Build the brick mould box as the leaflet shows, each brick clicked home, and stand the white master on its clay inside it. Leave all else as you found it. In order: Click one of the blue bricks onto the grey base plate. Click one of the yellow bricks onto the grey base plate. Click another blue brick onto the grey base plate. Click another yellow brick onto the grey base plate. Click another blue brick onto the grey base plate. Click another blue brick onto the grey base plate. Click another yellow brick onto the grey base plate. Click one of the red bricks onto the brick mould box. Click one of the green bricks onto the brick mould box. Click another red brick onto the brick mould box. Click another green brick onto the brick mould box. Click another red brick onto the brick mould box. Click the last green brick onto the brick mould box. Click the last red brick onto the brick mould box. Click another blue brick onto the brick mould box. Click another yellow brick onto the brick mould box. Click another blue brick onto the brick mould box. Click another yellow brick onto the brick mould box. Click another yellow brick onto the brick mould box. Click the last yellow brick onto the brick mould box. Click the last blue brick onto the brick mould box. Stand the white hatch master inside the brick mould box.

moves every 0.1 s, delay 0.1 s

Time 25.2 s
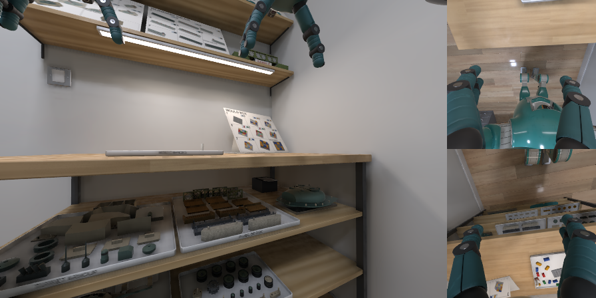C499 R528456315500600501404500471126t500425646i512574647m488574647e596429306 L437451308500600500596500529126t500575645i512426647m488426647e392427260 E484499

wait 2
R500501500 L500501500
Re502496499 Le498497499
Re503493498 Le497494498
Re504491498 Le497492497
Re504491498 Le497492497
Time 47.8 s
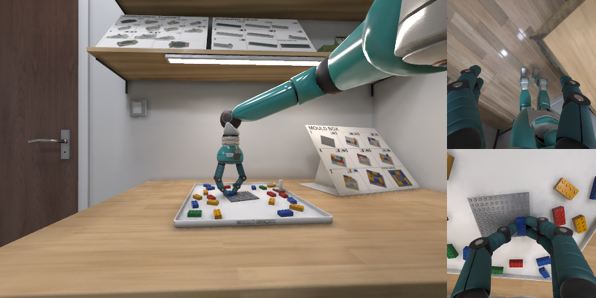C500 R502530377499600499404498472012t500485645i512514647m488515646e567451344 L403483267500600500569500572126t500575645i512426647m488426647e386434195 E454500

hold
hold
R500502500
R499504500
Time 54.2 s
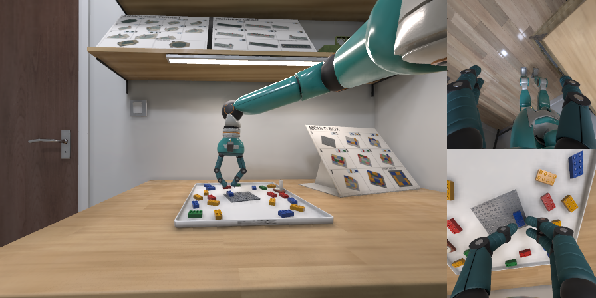C500 R502524377496600500400496500013t500484646i512514647m488515647e570450343 L403484267500600499570500572126t500575645i512426647m488426647e387434195 E454500

hold
R503504498500500504500
R508508497500500509500
R512509496500500511500
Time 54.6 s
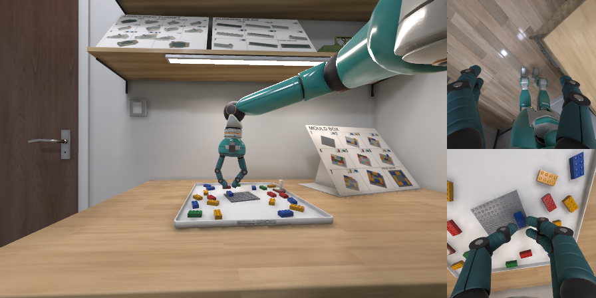C500 R503525376489599500401489500013t500484646i512514647m488515647e574450341 L403484267500600499569500572126t500575645i512426647m488426647e387434195 E454500

R511507496500500511500
R506505497501500507500
R501506499504500502500
R500513499507500500500
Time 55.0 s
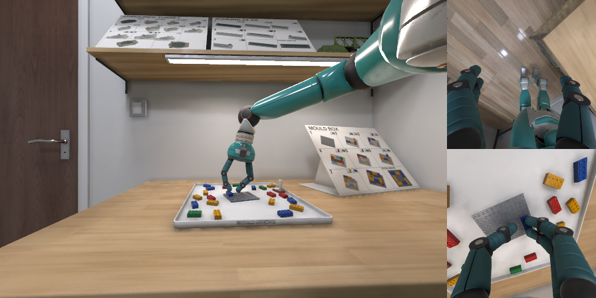C500 R506528375479598503402479500013t500484646i512514647m488515647e581451337 L403484267500600500569500572126t500575645i512426647m488426647e386434195 E454500

R500519499509500500500
R502519499503500499500
R504520500494500498500
R505520501484500497500i500502503
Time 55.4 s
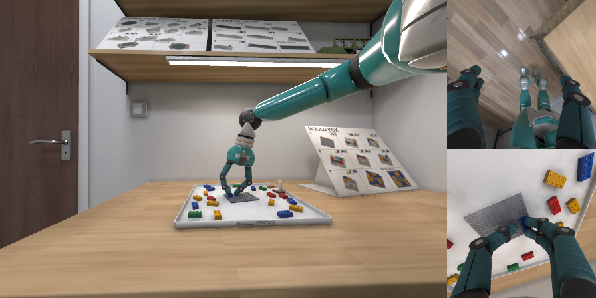C499 R505530376476597508403476498011t500484646i512513644m488512645e582451338 L403484267500600500569500572126t500575645i512426647m488426647e386434196 E454500

R505516502480500496500i500503504m500503502
R505502500488500496500m500503503
R503487499500500495500i500504505m500504504
R493483500506499489500i500503503
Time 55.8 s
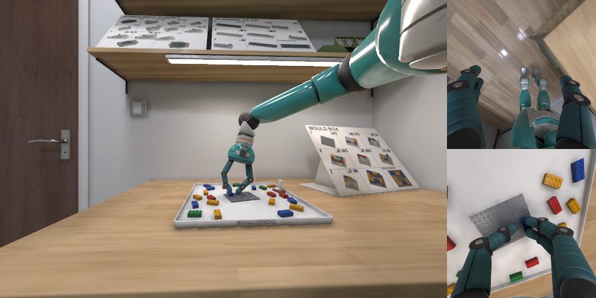C500 R506527376479598494402479502014t500484646i512515648m488516647e579451339 L403484268500600499570501572126t500575645i512426647m488426647e386434195 E454500

R484486503507499483500i500499500m500499500e467492514
R486495503504500486500i500498498
R494498503
Rm500499499
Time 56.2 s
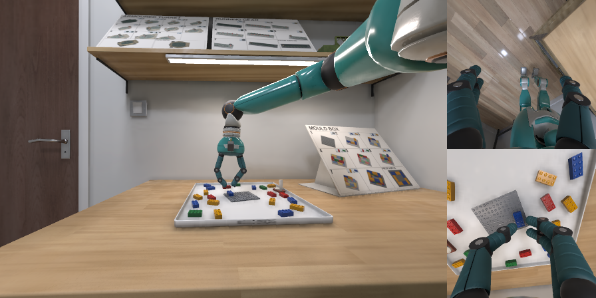C500 R502523377496600500400496500013t500484646i512514647m488515647e569449343 L403484267500600499569500572126t500575645i512426647m488426647e387434195 E454500

hold
hold
hold
hold
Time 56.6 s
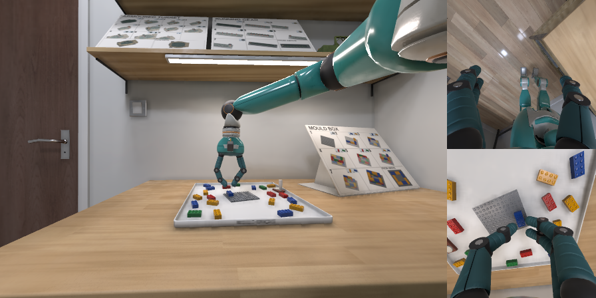C500 R502523377496600500400496500013t500484646i512514647m488514647e569449343 L403483267500600500569500572126t500575645i512426647m488426647e386434195 E454500

hold
hold
R499502499500497500500t500496500i500504500m500504500
R499504498500494499500
R500506497500489498500i500504500
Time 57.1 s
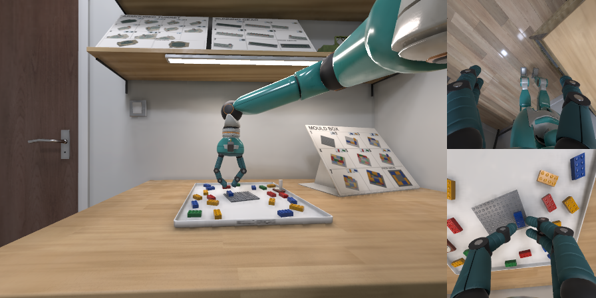C500 R502524376497600500400497496018t500482646i512516647m488517646e569449343 L403483267500600500569500572126t500575645i512426647m488426647e386434195 E454500

R500508496500484498500
R500507496500487499500
R500505497500492499500
R500506499500496499500
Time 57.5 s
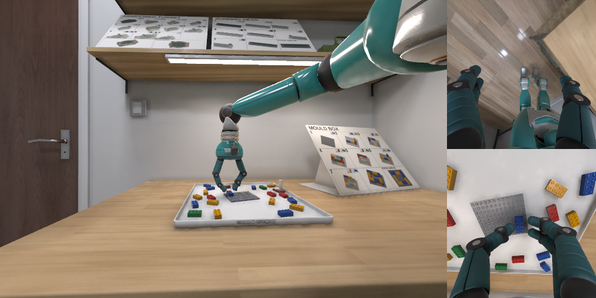C500 R502527375499600500402499478021t500480646i512518647m488518647e568450343 L403483267500600499569500572126t500575645i512426647m488426647e386434195 E454500

R500507500
R500507500
R500506500
hold
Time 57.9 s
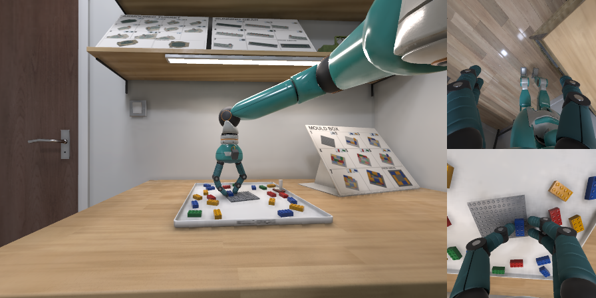C500 R502530375500600500403499477021t500480646i512519647m488518647e567450344 L403484267500600499569500572126t500575645i512426647m488426647e386434195 E454500

hold
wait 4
R501500500
hold
hold
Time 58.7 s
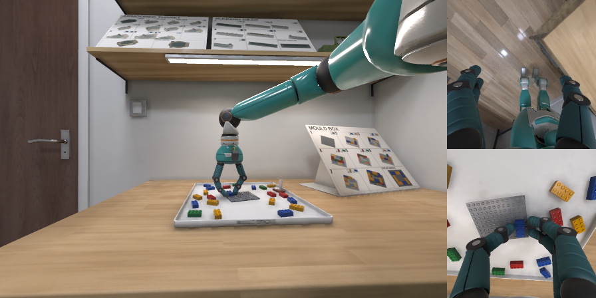C500 R502530375499600500403499477021t500480646i512519647m488518647e567450344 L403484267500600499569500572126t500575645i512426647m488426647e386434195 E454500

hold
Rt500506500i500495500m500495500
hold
Rt500506500i500495500m500495500
Rt500501500i500495500m500495500
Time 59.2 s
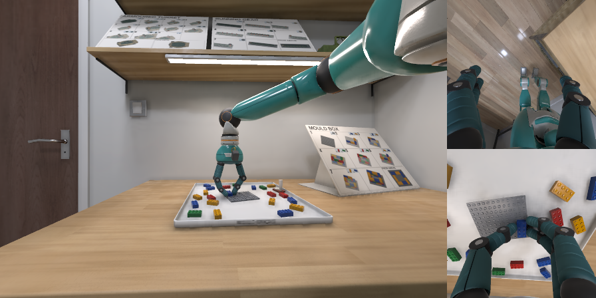C500 R502530375500600500403499477013t500484646i512515647m488515647e567450344 L403484267500600499569500572126t500575645i512426647m488426647e386434195 E454500

Rt500504498i500498499m500498499
Rt500507497i500496498m500496498
Rt500509497i500496498
Rt500508497i500495498m500495498
hold
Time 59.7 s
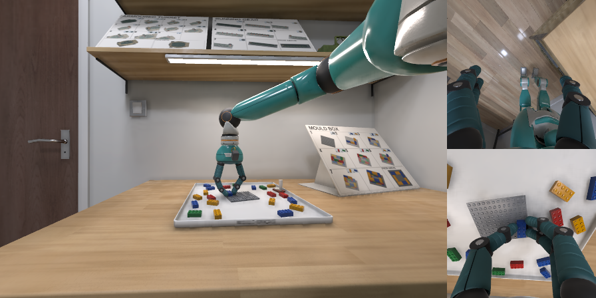C500 R502530375499600500403499477012t500486646i512515647m488514647e567450344 L403484267500600499569500572126t500575645i512426647m488426647e386434195 E454500

Ri500494498
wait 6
R500499500
R500498500
R500498500
hold
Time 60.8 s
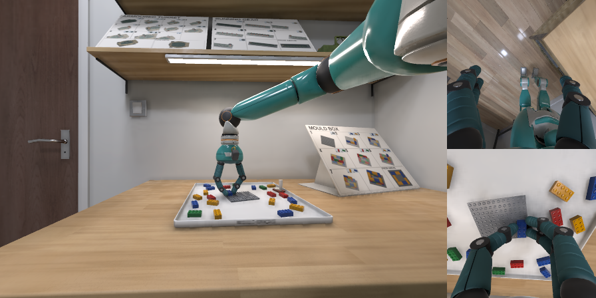C500 R502529375500600500403499477012t500486646i512515647m488514647e567450344 L403484267500600499569500572126t500575645i512426647m488426647e386434195 E454500

hold
R501500500500493501500
R502500500500487501500
R502500499500491500500
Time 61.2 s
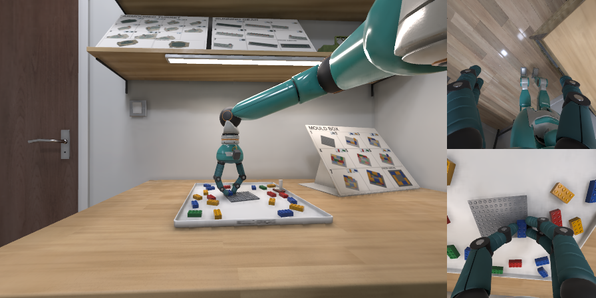C500 R503529375499600499405499468012t500486646i512515647m488514647e568450344 L403484267500600499569500572126t500575645i512426647m488426647e386434195 E454500

hold
R500500500500499500500
hold
hold
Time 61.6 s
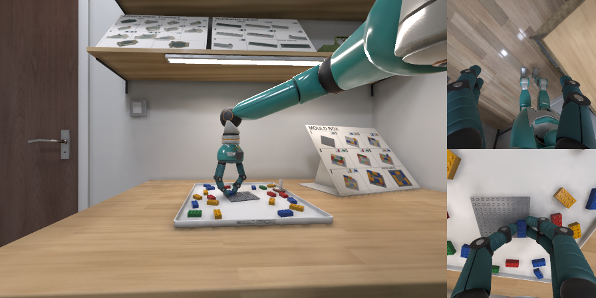C500 R503529375499600499406499465012t500486646i512515647m488514647e568450343 L403484267500600499569500572126t500575645i512426647m488426647e386434195 E454500

R501500500
R502500500t500505498i500495498m500495498
R502501500i500496499m500496499
R501503500t500504499
R500501500m500497499
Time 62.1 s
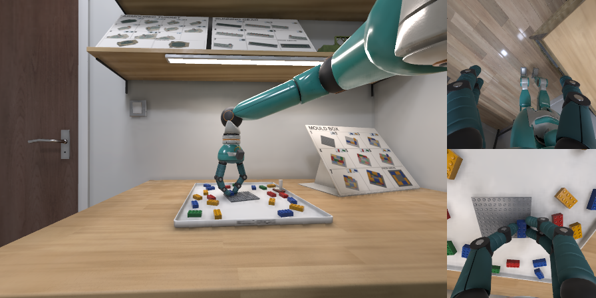C500 R503530375499600499406499465012t500486646i512515647m488514647e569451343 L403484267500600499569500572126t500575645i512426647m488426647e386434195 E454500

R500497500
hold
hold
R500502501i500497499
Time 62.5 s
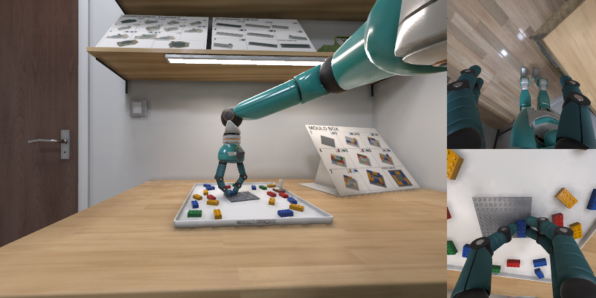C500 R503529375499600499406499465012t500485646i512515647m488514647e569450343 L403484267500600499569500572126t500575645i512426647m488426647e386434195 E454500

R500503501
R500501500
R500498500
R501497500
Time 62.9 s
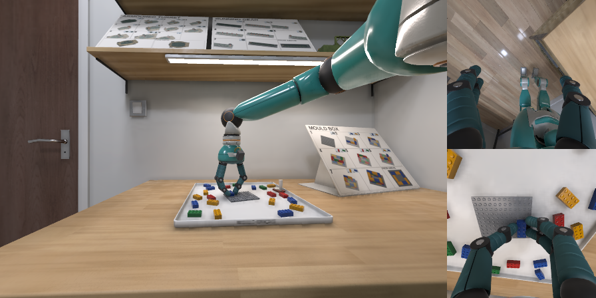C500 R503530375499600499406499465012t500485646i512515647m488514647e569451343 L403484267500600499569500572126t500575645i512426647m488426647e386434195 E454500

R502499501
hold
hold
hold
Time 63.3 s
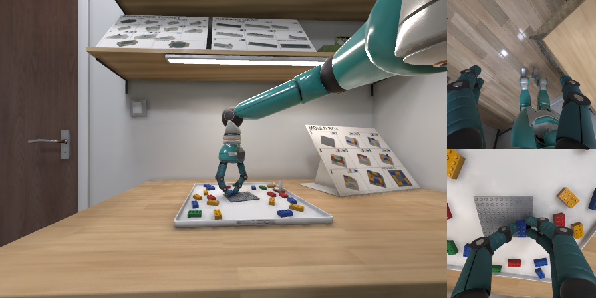C500 R504529375499600499406499465012t500485646i512515647m488514647e569451343 L403484267500600499569500572126t500575645i512426647m488426647e386434195 E454500

R499500499
R498500498500499500500
hold
hold
R500502500
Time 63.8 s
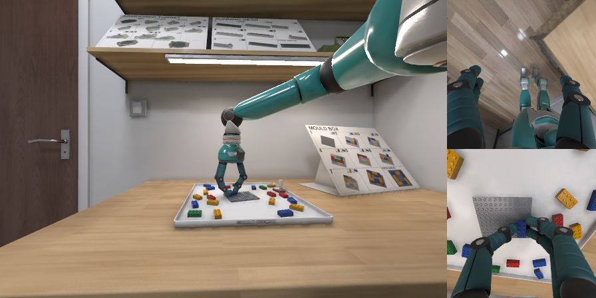C500 R503529375499600499407499464012t500485646i512515647m488514647e569450343 L403484267500600499569500572126t500575645i512426647m488426647e386434195 E454500

R500504500
R500501500
R500498500
R500498500
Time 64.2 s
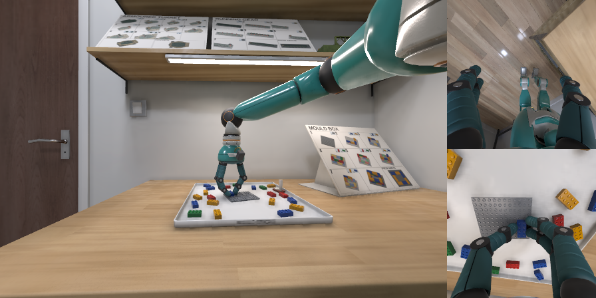C500 R503530375499600499407499464012t500485646i512515647m488514647e569451343 L403484267500600499569500572126t500575645i512426647m488426647e386434195 E454500

R499499500
R499501500
R500503500
R500501500
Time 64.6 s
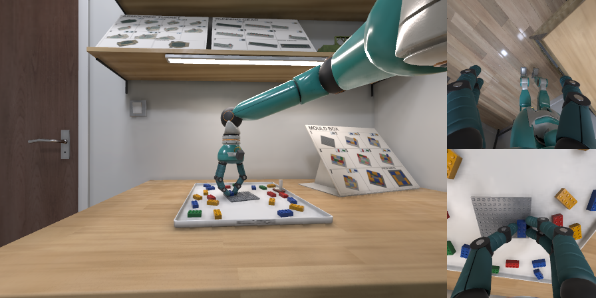C500 R503530375499600499407499464012t500485646i512515647m488514647e569451343 L403484267500600499569500572126t500575645i512426647m488426647e386434195 E454500

R500498500
R499498500
R498499499
hold
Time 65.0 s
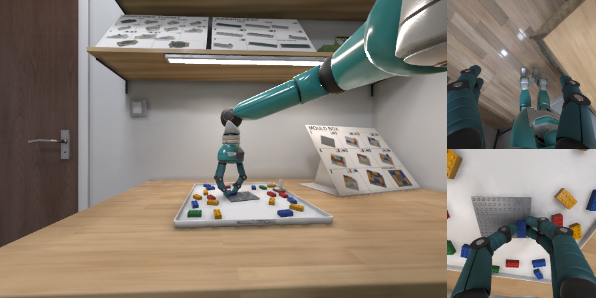C500 R503529374499600499407499464012t500485646i512515647m488514647e568451343 L403484267500600499569500572126t500575645i512426647m488426647e386434195 E454500

hold
hold
R501500502500501500500
R501500503500503500500
hold
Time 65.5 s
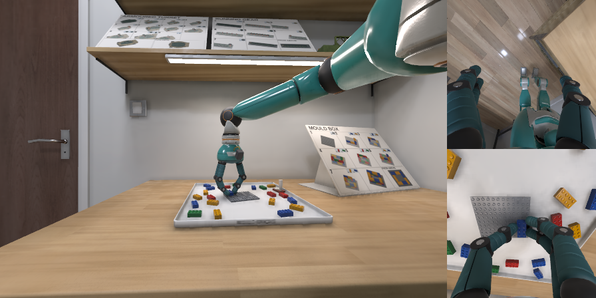C500 R503529375499600499406499466012t500485646i512515647m488514647e568451344 L403484267500600499569500572126t500575645i512426647m488426647e386434195 E454500

R500501500
R500503500
R501504500
R501501500
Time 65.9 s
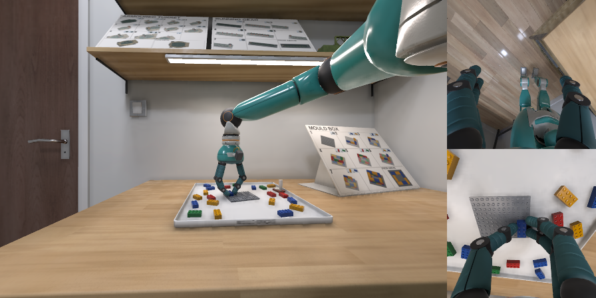C500 R503530375499600499406499466012t500485646i512515647m488514647e568451344 L403484267500600499569500572126t500575645i512426647m488426647e386434195 E454500

R501498500
hold
hold
R500502500
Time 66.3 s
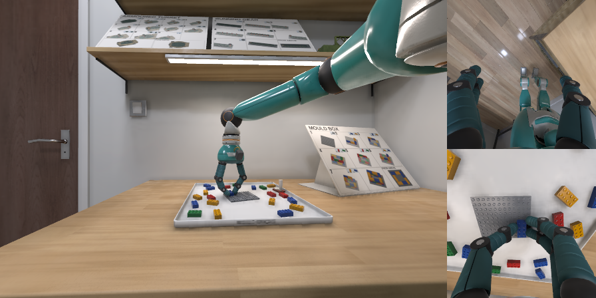C500 R503530375499600499406499466012t500485646i512515647m488514647e568451343 L403484267500600499569500572126t500575645i512426647m488426647e386434195 E454500

R500503500
R501501500
R501498501
R501498501
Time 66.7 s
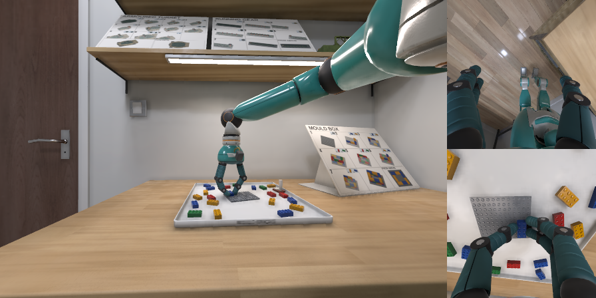C500 R503530375499600499406499466012t500485646i512515647m488514647e569451344 L403484267500600499569500572126t500575645i512426647m488426647e386434195 E454500

R501499501
R501500500
R501500500
hold
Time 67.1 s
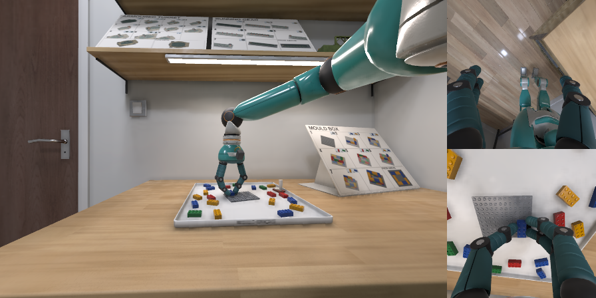C500 R504530375499600499406499466012t500485646i512515647m488514647e569451343 L403484267500600499569500572126t500575645i512426647m488426647e386434195 E454500

hold
R499500500
R498500500
R498502500e497496500
R500504500
R500501500
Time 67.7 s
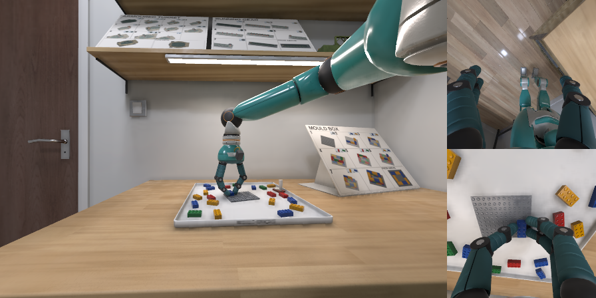C500 R503530375499600500406499466012t500485646i512515647m488514647e568450343 L403484267500600499569500572126t500575645i512426647m488426647e386434195 E454500

R500498500
hold
R499499499
R499502499
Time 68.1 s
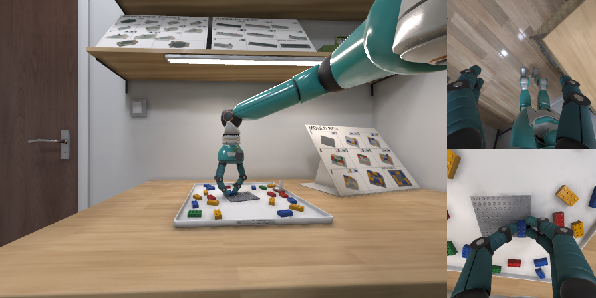C500 R503530375499600499406499466012t500485646i512515647m488514647e568450343 L403484267500600499569500572126t500575645i512426647m488426647e386434195 E454500

R500503500
R499501500
R498499500
hold
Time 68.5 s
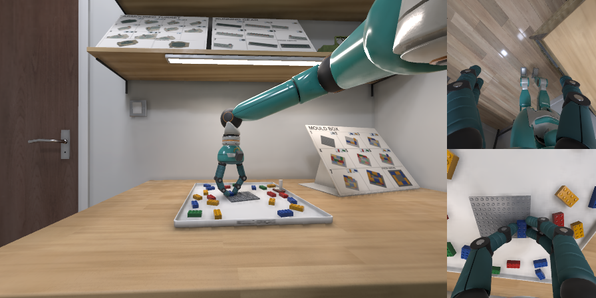C500 R503530375499600499406499466012t500485646i512515647m488514647e568450344 L403484267500600500569500572126t500575645i512426647m488426647e386434195 E454500

R499499500
hold
hold
R502499499
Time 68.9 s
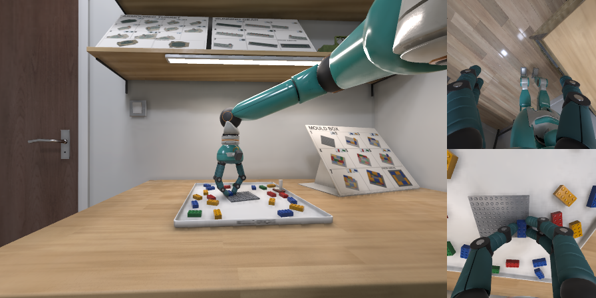C500 R502530375499600499406499466012t500485646i512515647m488514647e568450344 L403484267500600499569500572126t500575645i512426647m488426647e386434195 E454500

R503498499
R502499500
R501501500
R500504500
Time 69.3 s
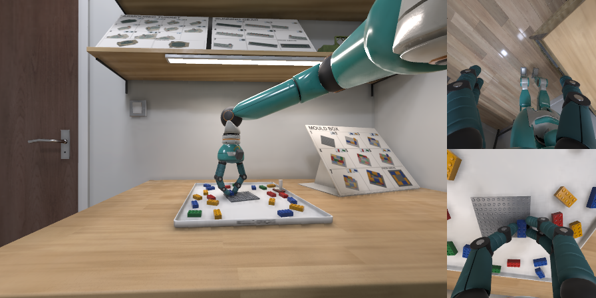C500 R503529375499600500406499466012t500485646i512515647m488514647e568450343 L403483267500600500569500572126t500575645i512426647m488426647e386434195 E454500

R500504500
R500501500
R500498500
hold
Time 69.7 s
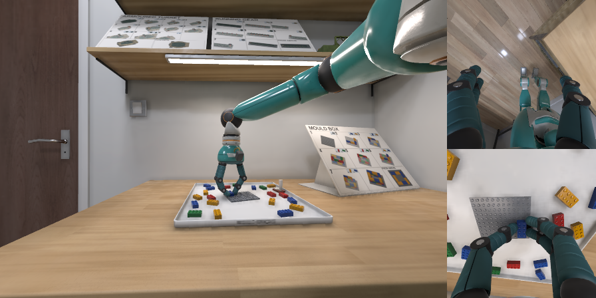C500 R503530375499600499406499466012t500485646i512515647m488514647e568450343 L403484267500600500569500572126t500575645i512426647m488426647e386434195 E454500

R501499500i500496498m500498499
R501502500
R501504500
R501501501
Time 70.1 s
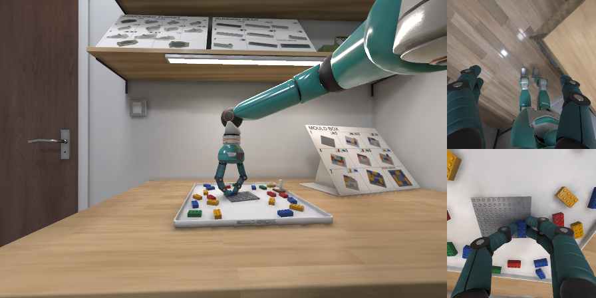C500 R503530375499600499406499466012t500486646i512515646m488515646e568450343 L403483267500600499569500572126t500575645i512426647m488426647e386434195 E454500

R502498501
hold
hold
hold
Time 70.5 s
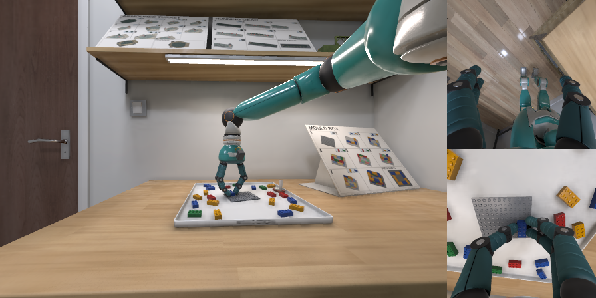C500 R504530375499600499406499466012t500486646i512515646m488515646e569450343 L403484267500600499569500572126t500575645i512426647m488426647e386434195 E454500

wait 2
R500501501
R500503501
R500501500
R500499500
R499498500
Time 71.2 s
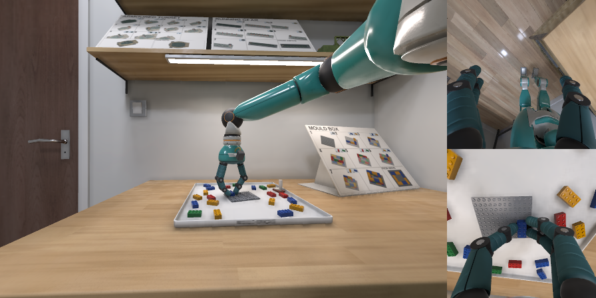C500 R504530375499600499406499466012t500486646i512515646m488515646e569450343 L403484267500600499569500572126t500575645i512426647m488426647e386434195 E454500

R499499500
R499502500
R500504500
R499501499
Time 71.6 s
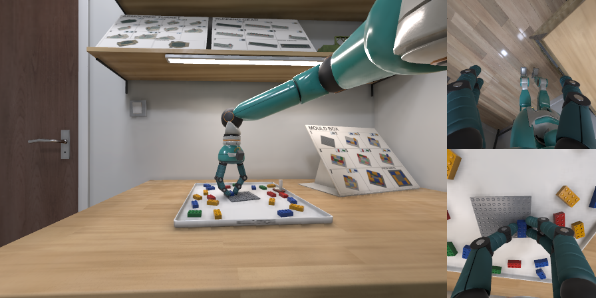C500 R503530375499600499406499466012t500486646i512515646m488515646e568450343 L403484267500600499569500572126t500575645i512426647m488426647e386434195 E454500

R498498499
hold
hold
hold
Rt500502499i500498500m500499500
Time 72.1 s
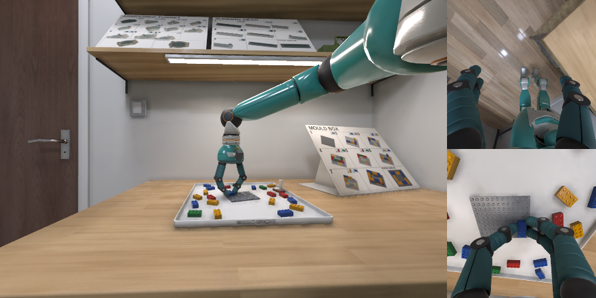C500 R503530375499600499406499466012t500486646i512515646m488515646e568450343 L403484267500600499569500572126t500575645i512426647m488426647e386434195 E454500

Rt500501500i500499500m500499500
Rt500498500i500502500m500502500
Rt500497500i500503500m500503500
Rt500496500i500504500m500504500
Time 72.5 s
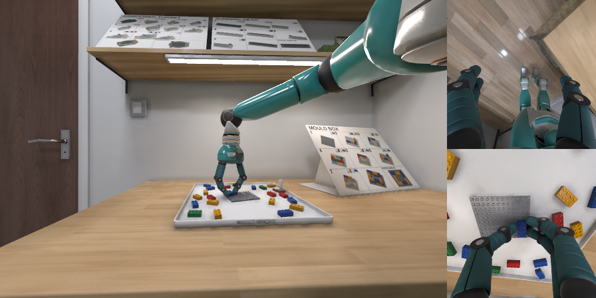C500 R503530375499600499406499466016t500484646i512516647m488516647e568450343 L403484267500600499569500572126t500575645i512426647m488426647e386434195 E454500

Rt500496500m500502500
Ri500501500
Rt500499499
R500500501
R499500502
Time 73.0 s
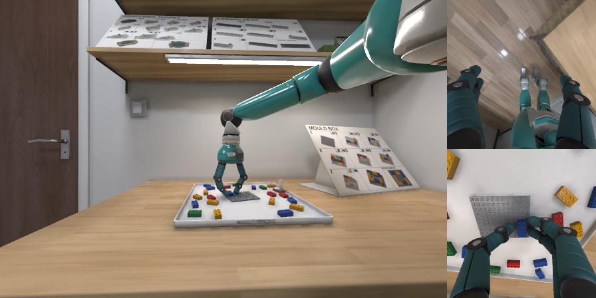C500 R503530375499600499406499466022t500480646i512519647m488518647e568450343 L403484267500600499569500572126t500575645i512426647m488426647e386434195 E454500

R498500503
R497500504
R498500503
hold
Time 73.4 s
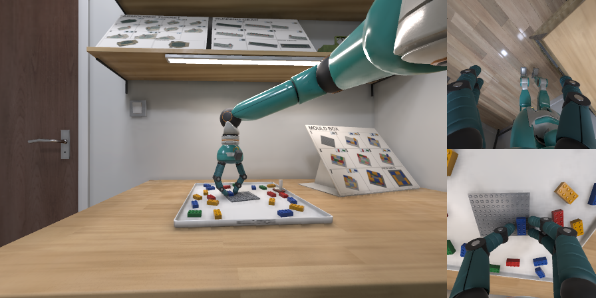C500 R502530376499600499406499466021t500480645i512519647m488518647e567450344 L403484267500600499569500572126t500575645i512426647m488426647e386434195 E454500

hold
Rt500504500i500496500m500496500
Ri500495500m500495500
Rt500505500i500495500m500495500
Rt500505500i500495500m500495500
